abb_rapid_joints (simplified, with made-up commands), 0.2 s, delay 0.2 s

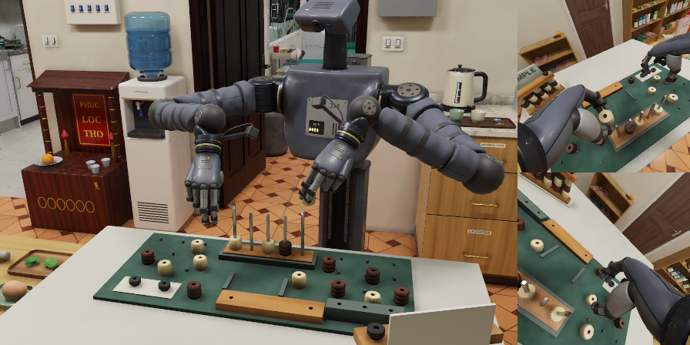R joints 85 39 -78 99 63 -71 42, 603 -111 150, 0 0 -100, 94 34 0, 48, tips 15 15 124, 24 78 125, 6 78 126, -10 40 66, -21 39 60. L joints 65 42 -50 123 56 -86 77, 509 88 197, 1 -41 -91, -100 -3 0, 25, tips 15 -27 124, 24 -66 125, 6 -67 125, -10 -43 56, -22 -42 51. Torso joints 677. Base. Camera 1493 432 630, -85 -40 -35, -43 90 -2
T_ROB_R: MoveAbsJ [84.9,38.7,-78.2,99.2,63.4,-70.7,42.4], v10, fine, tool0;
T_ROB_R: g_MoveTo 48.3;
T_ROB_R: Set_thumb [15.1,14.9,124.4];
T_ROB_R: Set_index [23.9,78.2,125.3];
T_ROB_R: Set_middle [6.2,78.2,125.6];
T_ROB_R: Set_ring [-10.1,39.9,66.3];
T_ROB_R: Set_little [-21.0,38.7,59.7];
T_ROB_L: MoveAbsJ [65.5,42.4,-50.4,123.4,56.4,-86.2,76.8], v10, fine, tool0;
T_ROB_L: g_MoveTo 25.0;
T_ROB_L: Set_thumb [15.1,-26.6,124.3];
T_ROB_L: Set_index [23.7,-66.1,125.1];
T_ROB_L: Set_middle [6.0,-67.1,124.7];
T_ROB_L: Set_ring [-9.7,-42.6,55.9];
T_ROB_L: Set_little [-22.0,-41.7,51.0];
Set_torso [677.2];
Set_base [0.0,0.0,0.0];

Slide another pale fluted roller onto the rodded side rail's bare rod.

T_ROB_R: MoveAbsJ [78.2,39.9,-81.0,96.7,54.0,-66.1,48.8], v200, fine, tool0;
T_ROB_R: g_MoveTo 47.8;
T_ROB_R: Set_index [23.9,78.3,125.2];
T_ROB_R: Set_middle [6.1,78.3,125.5];
T_ROB_R: Set_ring [-10.2,40.0,66.2];
T_ROB_R: Set_little [-20.7,38.6,59.8];
T_ROB_L: MoveAbsJ [65.8,43.3,-51.5,123.6,56.6,-84.9,77.1], v30, fine, tool0;
T_ROB_L: g_MoveTo 10.1;
T_ROB_L: Set_thumb [16.0,-40.8,120.9];
T_ROB_L: Set_index [22.7,-58.5,123.2];
T_ROB_L: Set_middle [5.8,-60.5,122.2];
T_ROB_L: Set_ring [-9.8,-43.2,55.7];
T_ROB_L: Set_little [-21.6,-41.7,50.9];
Set_torso [678.2];
Set_base [0.1,0.0,0.0];
